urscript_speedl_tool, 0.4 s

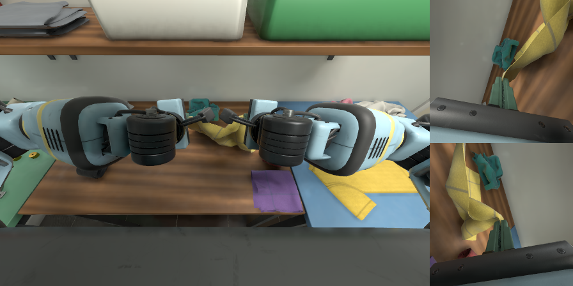R 98 304 310, -6 58 81, 8 -81 58, 2. L -87 304 311, 6 58 81, 9 81 -58, 2. Base. Head 0 54. Camera 1271, 0 81 58, 100 0 0

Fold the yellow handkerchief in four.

speedl(in_tool([0.000, 0.000, 0.000, 0.00, 0.00, 0.00]), a=5) # right
rq_move(255) # right
speedl(in_tool([0.000, 0.000, 0.000, 0.00, 0.00, 0.00]), a=5) # left
rq_move(255) # left
set_base([-0.099, 0.020, 0.004])
set_head([0.00, 0.00])
